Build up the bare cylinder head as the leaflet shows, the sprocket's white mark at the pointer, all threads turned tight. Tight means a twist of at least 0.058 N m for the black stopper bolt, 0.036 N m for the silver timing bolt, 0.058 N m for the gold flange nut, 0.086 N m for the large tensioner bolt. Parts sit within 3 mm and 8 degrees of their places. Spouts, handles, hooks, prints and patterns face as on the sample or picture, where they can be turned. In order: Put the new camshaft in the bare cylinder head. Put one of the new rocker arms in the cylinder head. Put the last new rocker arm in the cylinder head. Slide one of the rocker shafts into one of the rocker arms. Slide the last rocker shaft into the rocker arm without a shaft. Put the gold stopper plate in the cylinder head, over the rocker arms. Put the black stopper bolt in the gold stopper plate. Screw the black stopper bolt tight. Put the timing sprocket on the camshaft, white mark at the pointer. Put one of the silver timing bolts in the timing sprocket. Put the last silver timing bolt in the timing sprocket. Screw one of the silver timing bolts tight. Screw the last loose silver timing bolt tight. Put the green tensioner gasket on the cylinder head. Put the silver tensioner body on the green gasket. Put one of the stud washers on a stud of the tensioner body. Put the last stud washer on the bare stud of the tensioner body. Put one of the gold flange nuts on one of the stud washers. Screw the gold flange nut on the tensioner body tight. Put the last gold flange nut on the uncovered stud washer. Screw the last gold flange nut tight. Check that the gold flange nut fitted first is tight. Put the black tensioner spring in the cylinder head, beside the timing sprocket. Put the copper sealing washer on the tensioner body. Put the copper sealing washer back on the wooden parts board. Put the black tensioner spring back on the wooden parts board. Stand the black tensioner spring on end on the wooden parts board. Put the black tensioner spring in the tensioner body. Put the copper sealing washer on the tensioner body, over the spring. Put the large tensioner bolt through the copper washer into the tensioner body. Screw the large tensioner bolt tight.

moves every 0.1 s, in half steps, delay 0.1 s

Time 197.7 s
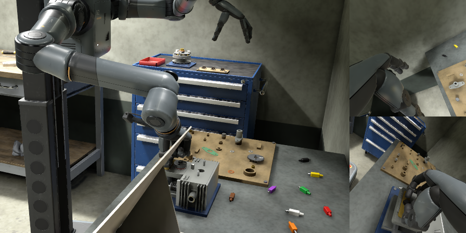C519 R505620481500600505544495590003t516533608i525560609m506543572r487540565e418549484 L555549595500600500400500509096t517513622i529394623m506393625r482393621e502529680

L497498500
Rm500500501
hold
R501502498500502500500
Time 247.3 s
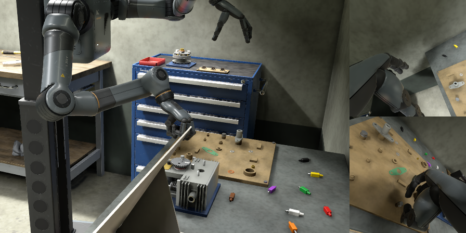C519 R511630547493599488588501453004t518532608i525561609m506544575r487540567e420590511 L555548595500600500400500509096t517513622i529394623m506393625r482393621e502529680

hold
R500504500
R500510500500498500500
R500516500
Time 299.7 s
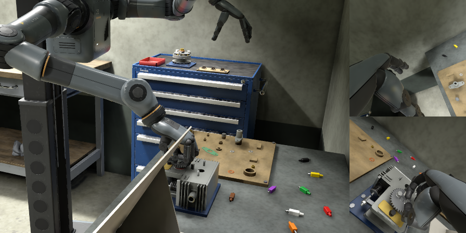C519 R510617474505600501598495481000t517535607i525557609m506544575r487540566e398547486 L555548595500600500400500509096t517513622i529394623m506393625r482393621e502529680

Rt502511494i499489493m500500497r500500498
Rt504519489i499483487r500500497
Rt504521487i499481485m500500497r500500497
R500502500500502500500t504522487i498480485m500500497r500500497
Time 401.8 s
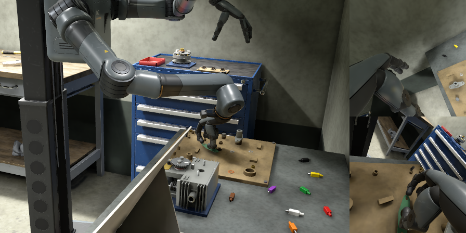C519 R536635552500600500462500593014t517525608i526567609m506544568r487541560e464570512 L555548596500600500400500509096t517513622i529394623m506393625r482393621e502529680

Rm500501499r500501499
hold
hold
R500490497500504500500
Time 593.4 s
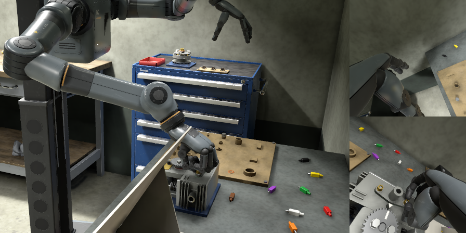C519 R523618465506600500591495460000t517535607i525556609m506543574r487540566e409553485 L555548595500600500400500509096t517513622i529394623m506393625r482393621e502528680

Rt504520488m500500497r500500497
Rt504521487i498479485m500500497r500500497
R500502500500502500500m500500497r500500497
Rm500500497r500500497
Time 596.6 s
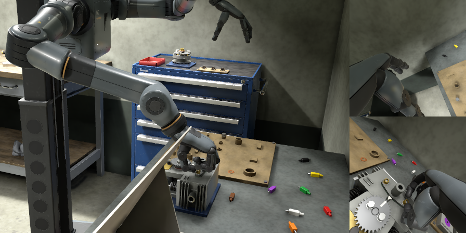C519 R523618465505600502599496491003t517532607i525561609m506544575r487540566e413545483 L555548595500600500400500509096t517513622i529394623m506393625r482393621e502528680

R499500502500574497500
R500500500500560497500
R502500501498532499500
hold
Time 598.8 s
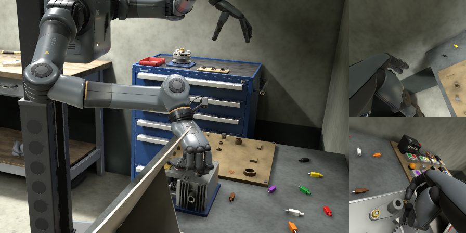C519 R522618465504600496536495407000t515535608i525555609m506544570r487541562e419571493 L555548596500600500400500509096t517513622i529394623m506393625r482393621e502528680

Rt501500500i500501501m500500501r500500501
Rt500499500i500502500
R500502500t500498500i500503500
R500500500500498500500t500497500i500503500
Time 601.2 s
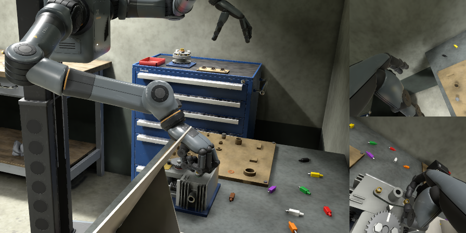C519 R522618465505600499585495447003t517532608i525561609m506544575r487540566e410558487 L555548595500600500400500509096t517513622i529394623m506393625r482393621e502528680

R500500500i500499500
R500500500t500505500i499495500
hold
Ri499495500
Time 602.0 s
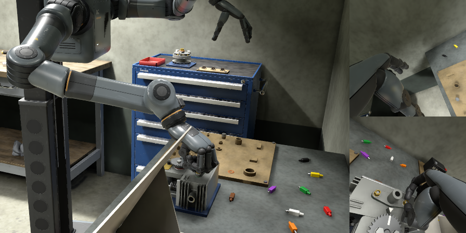C519 R523618465505600498583495445000t517534608i525555610m506544575r487540566e410559488 L555548595500600500400500509096t517513622i529394623m506393625r482393621e502528680

Rt504522487i498481485m500500497r500500497
Rt504521488m500500497r500500497
Rt504522487i498480484m500500497r500500497
R499502502500502500500m500500497r500500497
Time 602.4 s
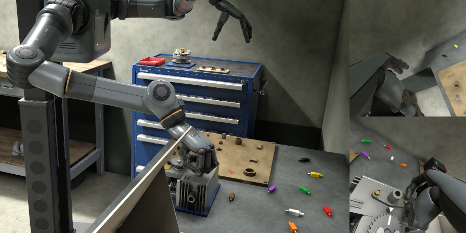C519 R522618465505600499583495445000t517535607i525556609m506544571r487540563e410559488 L555548596500600500400500509096t517513622i529394623m506393625r482393621e502528680

Rt505522487m500500497r500500497
R499502502500526500500
R497502500502560501500m500500497r500501498
R497502500500582500500
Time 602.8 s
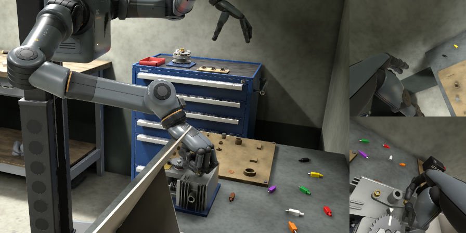C519 R522618465505600498579495438000t516535607i525556609m506544567r487540559e410561488 L555548595500600500400500509096t517513622i529394623m506393625r482393621e502528680

R496502499500590500500e556552528
R498502499500568500500m500501498r500501499
R500502500500534500500t509520488i499481485
Rt504510495i499490494m500501500
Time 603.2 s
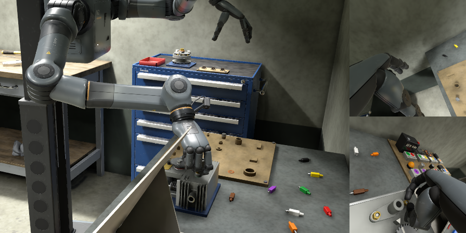C519 R522618465503600497534496406000t512537607i525555609m506544564r487542557e420571493 L555548596500600500400500509096t517513622i529394623m506393625r482393621e502528680

R500502500498502499500t500499500i500501501m500499501r500499501
Ri500502501
R500500500500500500500t500498500i500503501
R500498500500498500500t500497500i500503500
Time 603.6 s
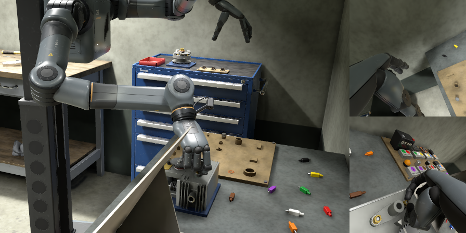C519 R522618465503600496529495404000t513536607i525555609m506544565r487541558e421572494 L555548595500600500400500509096t517513622i529394623m506393625r482393621e502528680

R500496500500496500500t500496500i500504500
R500498500500474500500t500496500
R503498500500442500500t502498500i500503500m500500504r500499503
R501498498500420500500t503500501m500500506r500499506
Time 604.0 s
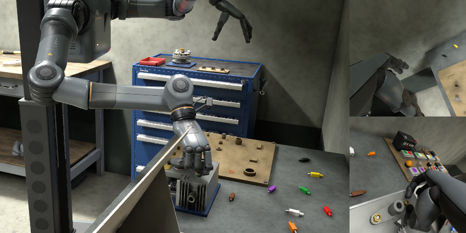C519 R522618465503600496536495407003t512532607i525560609m506544565r487541558e419571493 L555548596500600500400500509096t517513622i529394623m506393625r482393621e502528680

R500498500500414500500t504500501m500500506e452440471
R500498500500412500500m500500506r500500505
R503498500501414498500
R503500500501420498500r500500502
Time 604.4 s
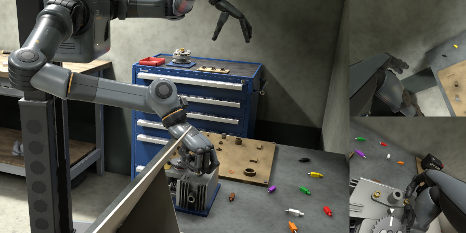C519 R522618465504600499583496445004t516532608i525561609m506543572r487540564e410559487 L555548595500600500400500509096t517513622i529394623m506393625r482393621e502528680

R503498500501426498500r500500501
R501496498501436498500m500500501
R501494498500462497500
hold
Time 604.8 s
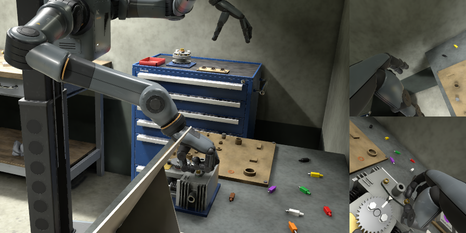C519 R523618465504600502600496496004t517532608i525561609m506543574r487540566e413546483 L555548595500600500400500509096t517513622i529394623m506393625r482393621e502528680

R500500500500498500500
hold
hold
R500496500
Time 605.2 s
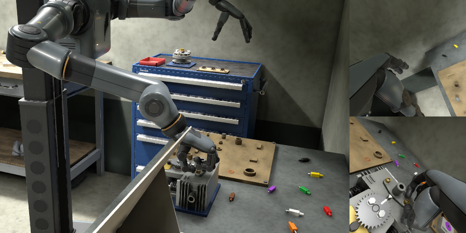C519 R523618465505600502600495502004t517532608i525561609m506543575r487540566e413545483 L555548596500600500400500509096t517513622i529394623m506393625r482393621e502528680

R500490500
R500478503
R501468508
R504464515500498500500
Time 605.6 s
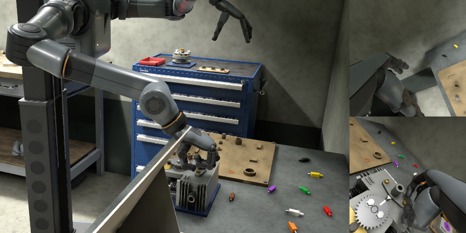C519 R523616465505600502600495502004t517532608i525561609m506543575r487540566e413544483 L555548595500600500400500509096t517513622i529394623m506393625r482393621e502528680

R507466525
R510476534502498501500
R511486540
R513496544500498500500
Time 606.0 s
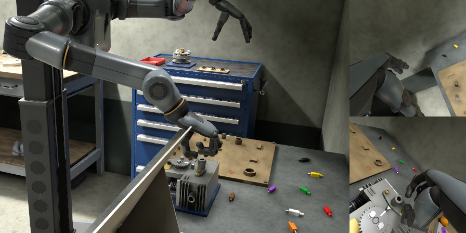C519 R524609470505600502600495503004t517532608i525561609m506543575r487540566e413540482 L555548595500600500400500509096t517513622i529394623m506393625r482393621e502528680

R513508544500496500500
R510520534
R509526526
R504524515
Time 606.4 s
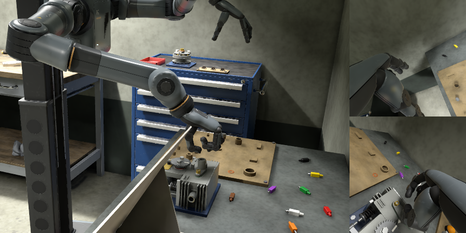C519 R527610479505600502600495505004t517532608i525561609m506543575r487540566e414542483 L555548596500600500400500509096t517513622i529394623m506393625r482393621e502528680

R503516507500498500500
hold
hold
hold
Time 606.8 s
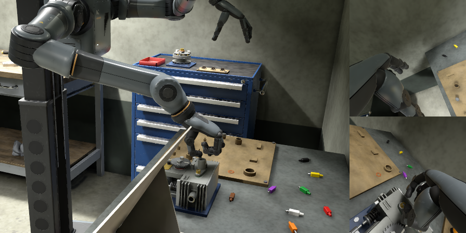C519 R528614481504600502600495506004t517532608i525561609m506543575r487540566e415545483 L555548595500600500400500509096t517513622i529394623m506393625r482393621e502528680

R500504500
R500508500
R500512500
R500514500
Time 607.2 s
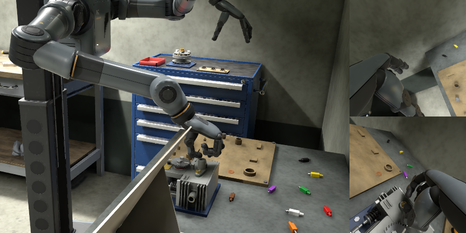C519 R528615481504600502600495506004t517532608i525561609m506543575r487540566e415546483 L555548595500600500400500509096t517513622i529394623m506393625r482393621e502528680

R500512500
R500508500
hold
hold
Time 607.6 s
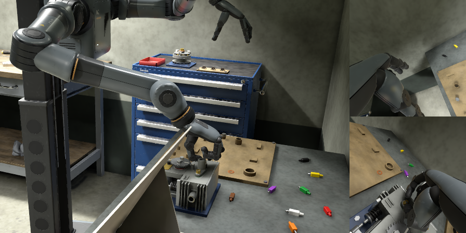C519 R528618481504600502600495506004t517532608i525561609m506543575r487540566e415547483 L555548595500600500400500509096t517513622i529394623m506393625r482393621e502528680

hold
R498504499496528499500
R498506499492554497500i500499500
R499504502493548495500t500505500i499495500
R498502499
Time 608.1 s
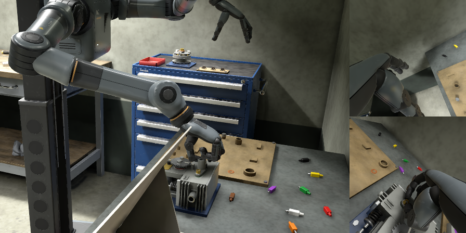C519 R528618480505600499599495487004t517532608i525561609m506543575r487540566e413551485 L555548595500600500400500509096t517513622i529394623m506393625r482393621e502528680

R500502497498506499500i499494500
Rt501499499i500499499
Rt502508495i500492494m500500498r500500499
Rt503516491i499485489m500500497r500500497
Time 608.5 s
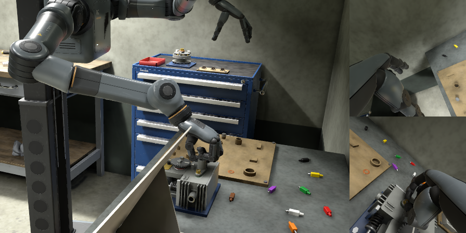C519 R528618480506600496597493477000t517534608i525556609m506543575r487540566e412555486 L555548596500600500400500509096t517513622i529394623m506393625r482393621e502528680

R500500500t504521488i499481486m500500497
Rt504519489i499483488m500500497r500500497
Rt503515492i499485491m500500497r500500497
R500502500500502500500t502511495i499489494m500500497r500500497
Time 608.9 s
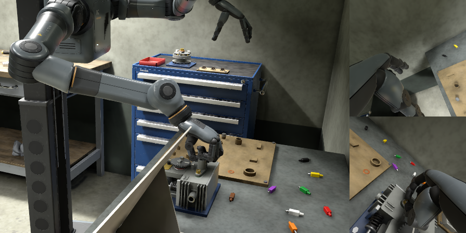C519 R528618480506600496597493477000t517535607i525556609m506544571r487540563e412555486 L555548596500600500400500509096t517513622i529394623m506393625r482393621e502528680

Rt502510495i499490494m500500497r500500497
R500502500500502500500t502511495i499489494m500500497r500500497
R499504502494524501500t502510495i499490494m500500497
R497504500484558501500t502512494i499488493m500500497r500501498
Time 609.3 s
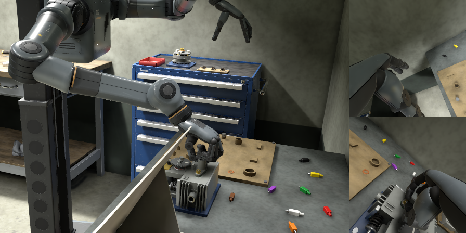C519 R528618480506600495596493474000t517535607i525556609m506544567r487540559e412556486 L555548596500600500400500509096t517513622i529394623m506393625r482393621e502528680

R498504499478580504500t503514492i499486491
R500504500477588505500t504516491i499484489m500501498r500501499
R500502500482566505500t506518490i499483488r500501499
R502502501490534503500t507519489i499483488r500501499
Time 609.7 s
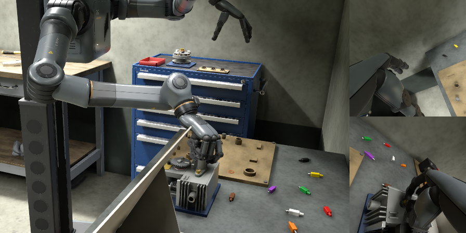C519 R527618480496598480569488428000t514536607i525555608m506544564r487541557e420570493 L555548596500600500400500509096t517513622i529394623m506393625r482393621e502528680

Rt504510496i500492495
Rt501500500i500501500m500499501r500499501
R500500500t501499500i500502500r500499501
Rt500497500i500503501
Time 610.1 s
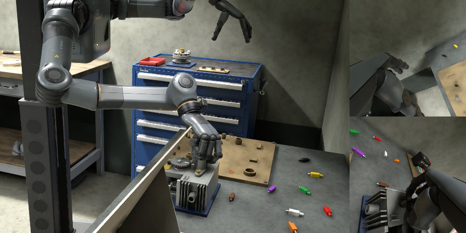C519 R527618479493597478562487423000t514536607i525555608m506544564r487541557e425573495 L555548595500600500400500509096t517513622i529394623m506393625r482393621e502528680

R502500501500498500500t500497500i500503500
R502498501501496498500t500496500i500503500
R500498500507474497500t501497500
R500498497513444495500e441456468
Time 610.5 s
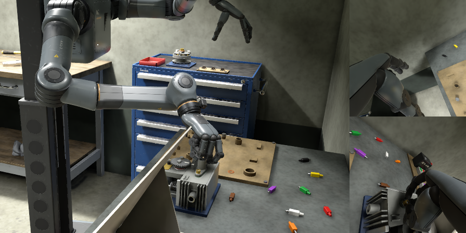C519 R527618480495598479565488425002t513532607i525559608m506544564r487541557e424573495 L555548596500600500400500509096t517513622i529394623m506393625r482393621e502528680

R497500498521422495500
R498498499524416497500t501500500i500501500m500500502r500500502
R500498500521422498500t502501500m500500506r500499505
R503498500516430499500i500501500m500500506r500499506
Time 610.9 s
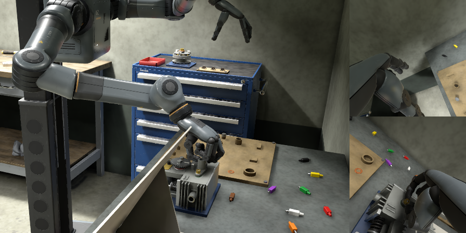C519 R527618480504600493595494469004t515531607i525560609m506543566r487541559e413561488 L555548595500600500400500509096t517513622i529394623m506393625r482393621e502528680

R502500497512438501500t501501501
R502500494507460500500m500500502
hold
Rm500500502r500500501
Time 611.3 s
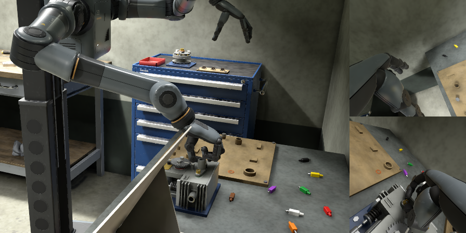C519 R528618480505600502600495505003t517533608i525560609m506543571r487540564e416547483 L555548596500600500400500509096t517513622i529394623m506393625r482393621e502528680

hold
Rt500499500 L499500502
R499502502497518500500
R498504503496542499500t500501500i500499500m500500502r500500502
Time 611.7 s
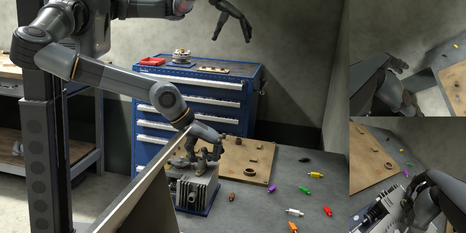C519 R528618480505600502600495503003t517533608i525560609m506543573r487540565e416546483 L555548596500600500400500509096t517513622i529394623m506393625r482393621e502528680

R497502505497538498500t501505500i500496500
Ri500496500
R500500500498504499500t500504500i499495500
Rt501501499i500498499
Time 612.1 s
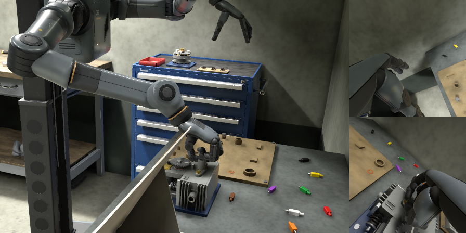C519 R527618480506600499598494483000t517536608i525558609m506543574r487540566e413551484 L555548596500600500400500509096t517513622i529394623m506393625r482393621e502529680

Rt501509495i499491494m500500498r500500498
R500502500t503517489i499484488m500500497r500500497
Rt504521487i499481486m500500497r500500497
Rt504522487i498480486m500500497r500500497
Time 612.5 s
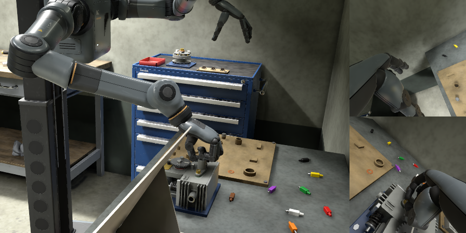C519 R528618480506600498598494483000t517536607i525557609m506543572r487540564e413552485 L555548596500600500400500509096t517513622i529394623m506393625r482393621e502529680

Rm500500497r500500497
R500502500m500500497r500500497
R500504500500502500500m500500497r500500497
hold
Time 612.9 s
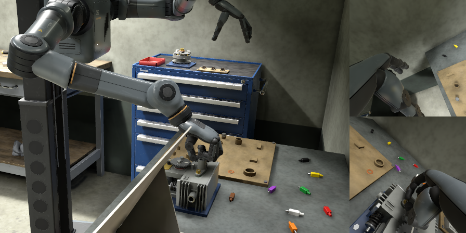C519 R528618480506600498598494483000t517537608i525557609m506544568r487540560e413552485 L555548596500600500400500509096t517513622i529394623m506393625r482393621e502529680

R500504500500502500500m500500497r500501498
R500504500500504500500
R500504500494524501500
R499504502487548501500m500501498r500501499
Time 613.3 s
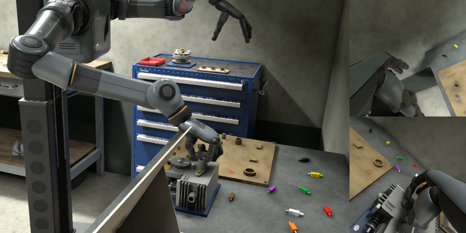C519 R528618480506600497598494479000t516537608i525557609m506544565r487541558e413552485 L555548596500600500400500509096t517513622i529394623m506393625r482393621e502529680

R500504500483558500500
R500502500483558500500
R501502498490540500500
hold
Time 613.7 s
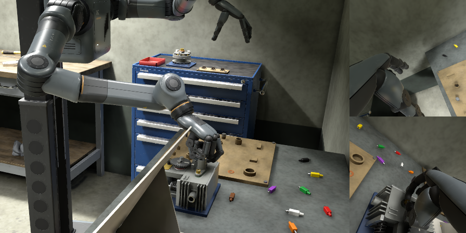C519 R527618481502599485583490444000t514537607i525557609m506545564r487542557e415565490 L555548596500600500400500509096t517513622i529394623m506393625r482393621e502529680

hold
R501504496496514502500
R501504496493526503500t507517491i499484489r500501499
R499502494493522503500t502506498i499494497r500500499
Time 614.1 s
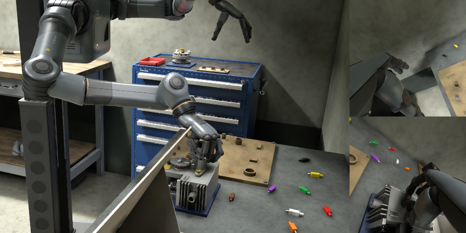C519 R527618481500598483577489437000t513537607i525557609m506545564r487542557e418568491 L555548596500600500400500509096t517513622i529394623m506393625r482393621e502529680

Rt500499500i500501500r500499500
R499502494i500502500r500499501
R498500496501500498500t501498500i500503500
R498498499501498498500t500497500i500503500
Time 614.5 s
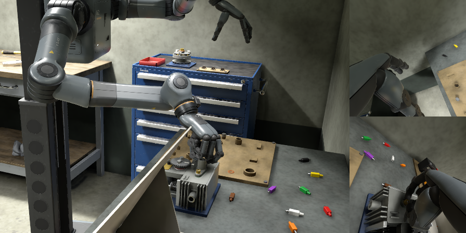C519 R527618480497598481572488432000t513536608i525558609m506545564r487542557e420570492 L555548595500600500400500509096t517513622i529394623m506393625r482393621e502529680

R502496501503490500500t500496500i500503500
R502496501511456498500t501498500m500500502r500500501e465458477
R500500500521424498500t502499500m500499506r500499505
R498498499521420498500t503500500m500500506r500499505
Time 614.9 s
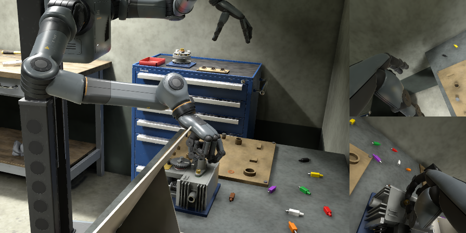C519 R527618480501599486585492449004t514532608i525561609m506544565r487541558e417566490 L555549596500600500400500509096t517513622i529394623m506393625r482393621e502528680

R500496497518430498500m500500506r500499506
R502498497516440502500t502500500m500500505r500500505
R504498498510462500500t501499500r500500503
Rm500500502
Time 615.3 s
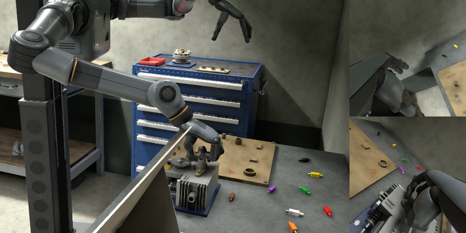C519 R528618480504600501600496494003t517533607i525561609m506544573r487540565e414549484 L555548595500600500400500509096t517513622i529394623m506393625r482393621e502528680

R498500499m500500501
Rm500500501r500500501
hold
hold
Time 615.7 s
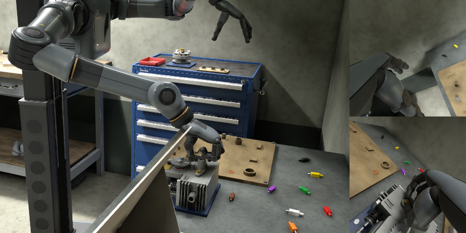C519 R528618480505600502600495497004t517532607i525561609m506544574r487540566e415547483 L555548595500600500400500509096t517513622i529394623m506393625r482393621e502528680

R500494503
R500484507t500498500i500501499
R497474522
R494468543500502500500i500501500
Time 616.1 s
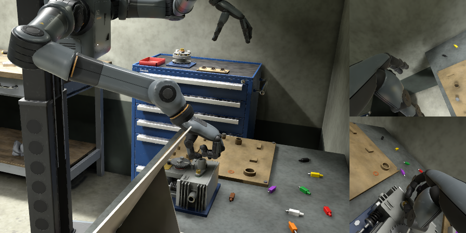C519 R528616481505600502600495496005t517531607i525562609m506544574r487540567e414546483 L555548595500600500400500509096t517513622i529394623m506393625r482393621e502528680

R492474570500504503500
R493484590
R493494600499504502500
R492500602499504502500
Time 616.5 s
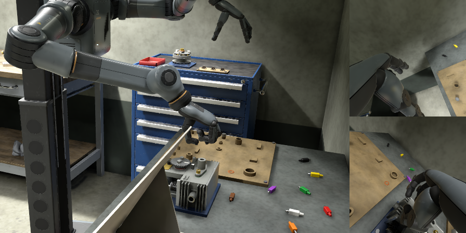C519 R526611497504600501600496494006t517530607i525562609m506544574r487540567e412546483 L555548596500600500400500509096t517513622i529394623m506393625r482393621e502528680

R490502601502504501500
R490504601502504501500
R490504601499504502500e522544513
R491504604499504502500
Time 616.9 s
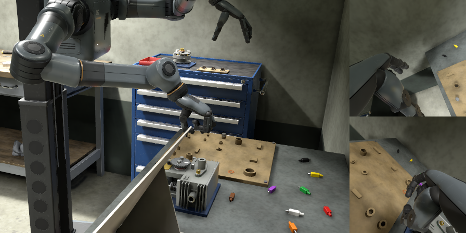C519 R524612519503600501599497490006t517530607i525562609m506544574r487540567e414556486 L555548595500600500400500509096t517513622i529394623m506393625r482393621e502528680

R490508601500504503500
R490510601500504503500
R491510599500504503500
R492512602502504501500
